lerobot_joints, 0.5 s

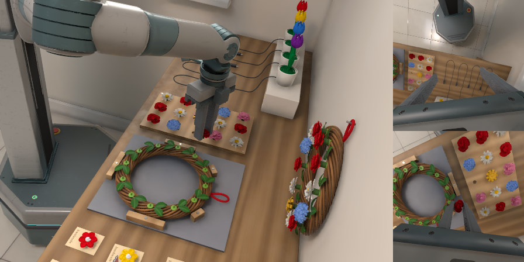R joints -38 115 28 113 -76 71 -96, 500 -464 91, 0 1 -100, 77 64 0, 26. L joints 121 16 -85 107 -57 93 -87, 441 -11 313, 0 0 -100, 0 100 0, 128. Torso joints 585. Camera 346 -1194 728, 14 75 -65, 99 -8 12
{"right_j1.pos": -37.8, "right_j2.pos": 115.4, "right_j3.pos": 28.0, "right_j4.pos": 112.9, "right_j5.pos": -75.6, "right_j6.pos": 71.0, "right_j7.pos": -95.6, "right_grip.pos": 21, "left_j1.pos": 121.5, "left_j2.pos": 16.1, "left_j3.pos": -85.5, "left_j4.pos": 106.9, "left_j5.pos": -57.2, "left_j6.pos": 93.2, "left_j7.pos": -87.0, "left_grip.pos": 100, "t1.pos": 585.3}

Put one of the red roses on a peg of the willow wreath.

{"right_j1.pos": -34.6, "right_j2.pos": 108.6, "right_j3.pos": 24.3, "right_j4.pos": 96.9, "right_j5.pos": -76.1, "right_j6.pos": 76.9, "right_j7.pos": -115.5, "right_grip.pos": 19, "left_j1.pos": 121.5, "left_j2.pos": 16.2, "left_j3.pos": -85.5, "left_j4.pos": 107.0, "left_j5.pos": -57.2, "left_j6.pos": 93.2, "left_j7.pos": -87.0, "left_grip.pos": 100, "t1.pos": 585.3}
